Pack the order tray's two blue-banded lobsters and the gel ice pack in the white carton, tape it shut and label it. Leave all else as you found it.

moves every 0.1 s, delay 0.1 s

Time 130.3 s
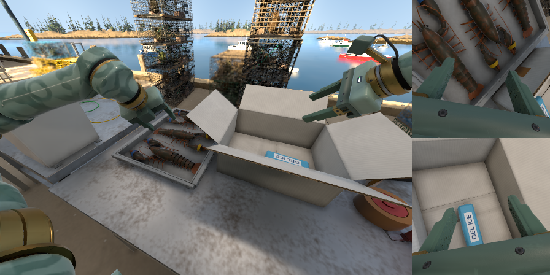C538 R574541341467569564553457573072e611519238 L461565353520584550588462529073e383537304 E531538

R522491460499527514500 L481524501487476493497
R523491458498528514500 L480525501487476493500
R522491458498527513500 L481524501487476494500
R522491459498527513500 L482524501487476494500
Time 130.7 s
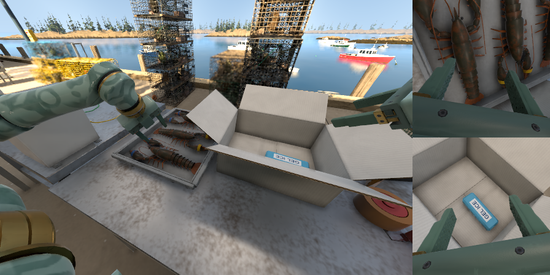C538 R582537326479564574582470549075e621517218 L454574354514590540569462562070e381540302 E531538

R524492458498528514503 L483522501488478494500
R523492458498528514500e503498463 L489513500492487496500
R521492460498526512500e501498467
R514496475499516507500e500499480 L500500500500499500500
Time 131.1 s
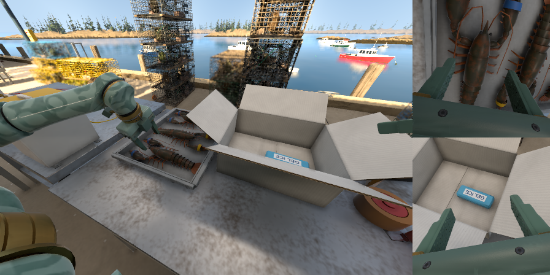C538 R592534307497563578599491511078e624516200 L446584355511596527541471587070e380542300 E531538

R506499492499506503500
hold
hold
hold
